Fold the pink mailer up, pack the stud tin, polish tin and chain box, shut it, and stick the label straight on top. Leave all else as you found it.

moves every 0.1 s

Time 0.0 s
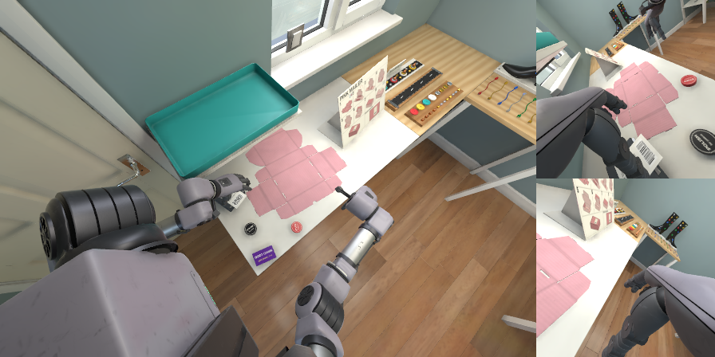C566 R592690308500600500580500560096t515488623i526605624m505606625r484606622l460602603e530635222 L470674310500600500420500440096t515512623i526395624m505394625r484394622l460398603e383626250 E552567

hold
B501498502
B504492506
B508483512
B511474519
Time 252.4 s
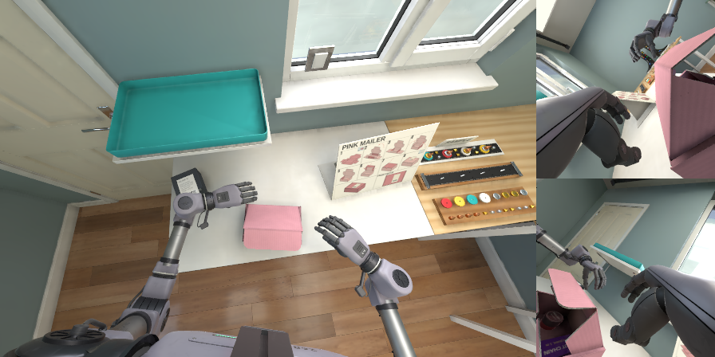C569 R545661264445569547453428551050t515514624i523579626m505579625r486580622l465580610e586629154 L480675300549581532415552498050t515486624i523421626m505420625r486421622l465420610e419649211 E507569

R503492489484501508500 L512504520487509506500
R502494491487501507500 L512504520487508506500
R501496493490501505500 L512504519487508506500
R501498496 L509503516489507506500
R500499499499500501500 L508502511492505504500
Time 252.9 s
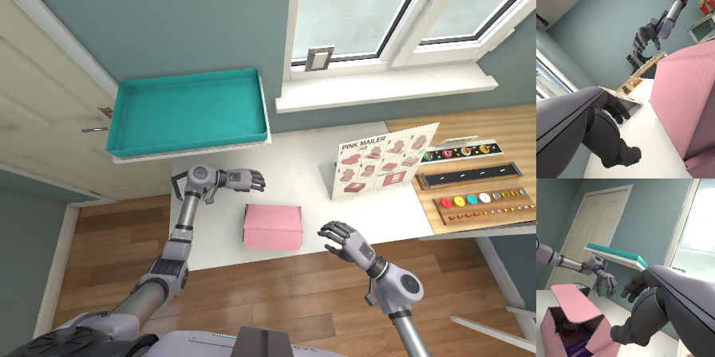C569 R546658259438571533462436566050t515514624i523579626m505579625r486580622l465580610e594623152 L486678309542591504409542501050t515486624i523421626m505420625r486421622l465420610e428649235 E507569

R499500499 L504501505
L501500502
L500500500500500500500
hold
R497500500t500498500i500502500m500502500r500502500l500502500 L501501500t500502500i500498500m500498500r500498500l500498500
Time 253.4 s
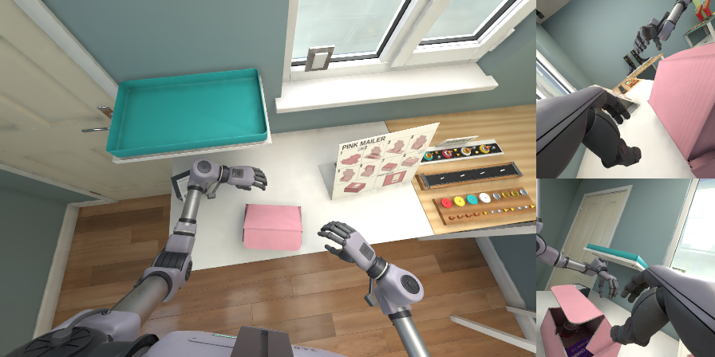C569 R546658259438571533462436566050t515514624i523579626m505579625r486580622l465580610e594623152 L487678310541591499409541501050t515486624i523421626m505420625r486421622l465420610e430648238 E507569

R480499501499500499500t500495500i501505500m500505500r500505500l499505500 L508506497t500505500i501495500m500495500r500495500l499495500
R462497503498500499500t500494500i501506500m500506500r499506500 L516513494t500508500i501492500m500492500r499491500l498492500
R454496503497500499500t500496500l499503500 L524520491t500510500i501490500m500490500r499490500l498492499
R453497503497501499500 L532526489t500511500i501489500m500489500r499489500l499493498
R461501504498500499500 L530528489t500512500i501489500m500489500r499489500l498492497
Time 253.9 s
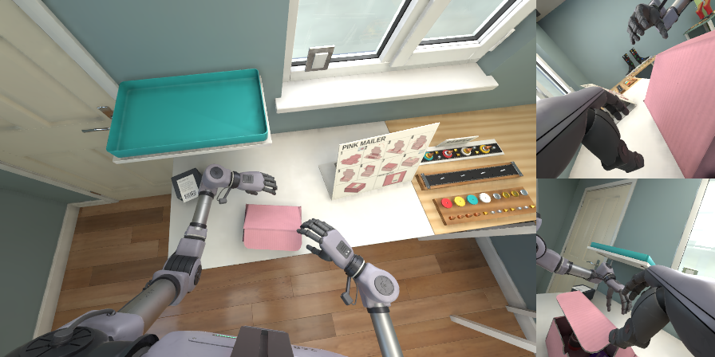C568 R528657260440573531461439569062t515509624i524585626m505585625r486586622l464585610e574633152 L497686307541591499409541501073t515497625i525409626m505409625r485409622l463410609e438649235 E507569

R467506504499500499500 L524530490500501500500t500512500m500489500r499489499l498492497
R473510504 L514529493t500511499i501493500m500489500r499489499l498491496
R479512504 L506526494i500495500m500492500l498493496
R487508503 L501523494t500504499i501494499
L500518493
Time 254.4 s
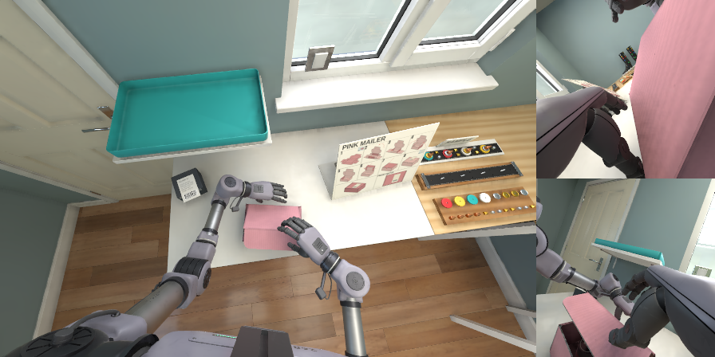C569 R514662262440574531461440570062t515509624i524585625m505585625r486586622l464585610e552638154 L504701303541591499409541502096t515511623i526397625m505394625r484394621l461401605e444650234 E507569

L500511493
L500504494
L499501497
hold
Li500498499
L500500499
hold
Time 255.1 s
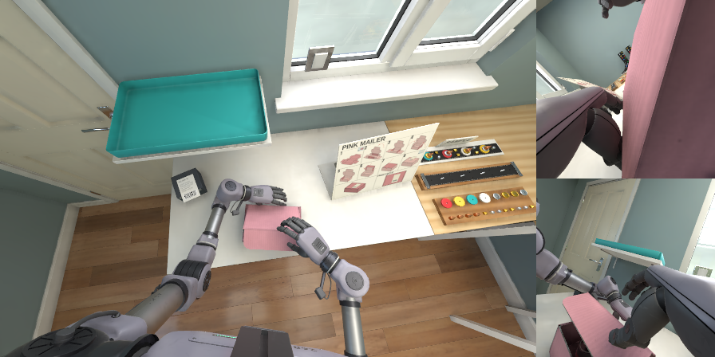C568 R514662262440574530461440570062t515509624i524585625m505585625r486586622l464585610e552638154 L504704300541591499409541502096t515512623i526397625m505394625r484394621l461401605e444650232 E507569

Li500496499
R501501499
L500500499i501495498
hold
hold
hold
